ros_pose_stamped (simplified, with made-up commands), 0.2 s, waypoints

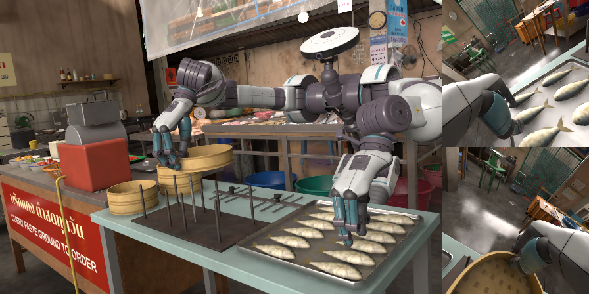R 1044 17 209, -1 1 -100, 100 -1 -1, 0, tips 23 50 153, 33 66 154, 6 66 154. L 939 438 66, -1 0 -100, -100 0 1, 21, tips 21 -29 153, 23 -87 154, 8 -54 93. Base. Camera 1598 749 379, -69 -71 -15, -70 71 -11
right_pose: {position: {x: 1.0440, y: 0.0173, z: 0.2093}, orientation: {x: -0.710, y: -0.705, z: 0.001, w: 0.005}}
right_gripper: {position: 0.0000}
right_thumb: {thumb_x: 0.0226, thumb_y: 0.0502, thumb_z: 0.1526}
right_index: {index_x: 0.0325, index_y: 0.0665, index_z: 0.1542}
right_middle: {middle_x: 0.0060, middle_y: 0.0663, middle_z: 0.1537}
left_pose: {position: {x: 0.9390, y: 0.4384, z: 0.0661}, orientation: {x: 0.707, y: -0.707, z: -0.002, w: 0.002}}
left_gripper: {position: 0.0212}
left_thumb: {thumb_x: 0.0213, thumb_y: -0.0289, thumb_z: 0.1530}
left_index: {index_x: 0.0227, index_y: -0.0868, index_z: 0.1544}
left_middle: {middle_x: 0.0083, middle_y: -0.0542, middle_z: 0.0929}
base: {forward: 0.0000, left: 0.0000, turn_left: 0.000}

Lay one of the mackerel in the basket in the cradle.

right_pose: {position: {x: 1.0432, y: 0.0561, z: 0.1832}, orientation: {x: -0.709, y: -0.705, z: -0.002, w: 0.002}}
right_thumb: {thumb_x: 0.0266, thumb_y: 0.0834, thumb_z: 0.1366}
right_index: {index_x: 0.0283, index_y: 0.0435, index_z: 0.1432}
right_middle: {middle_x: 0.0066, middle_y: 0.0559, middle_z: 0.1485}
left_pose: {position: {x: 0.9390, y: 0.4381, z: 0.0663}, orientation: {x: 0.707, y: -0.707, z: -0.002, w: 0.002}}
left_gripper: {position: 0.0214}
left_thumb: {thumb_x: 0.0215, thumb_y: -0.0288, thumb_z: 0.1531}
left_index: {index_x: 0.0225, index_y: -0.0871, index_z: 0.1545}
left_middle: {middle_x: 0.0082, middle_y: -0.0546, middle_z: 0.0928}
base: {forward: 0.0001, left: 0.0000, turn_left: 0.000}
